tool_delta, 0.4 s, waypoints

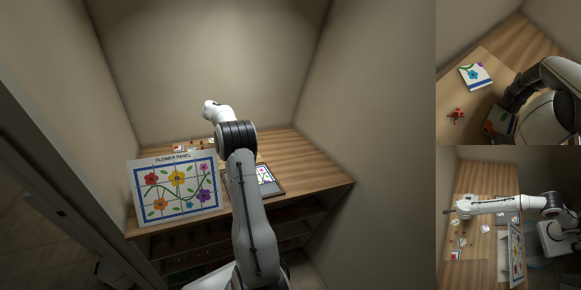R 86 623 798, 0 100 0, 95 0 32, 46, tips 21 33 176, 34 100 178, 9 100 178, -14 57 94, -30 55 84. Base. Camera 1517, 0 62 78, 100 0 0

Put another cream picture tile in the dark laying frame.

R500500501500500501483t500510500i500490500m500489499r500500500l500501499 B500500500
